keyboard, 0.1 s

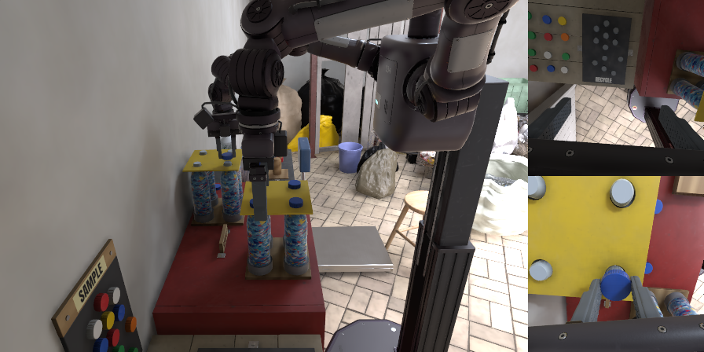R -143 440 1101, 0 100 1, 99 0 14, 36. L -15 294 536, 0 100 0, 3 0 100, 110. Base. Camera 1602, -2 43 90, 100 4 0

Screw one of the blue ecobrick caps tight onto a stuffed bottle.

R> f5 x14
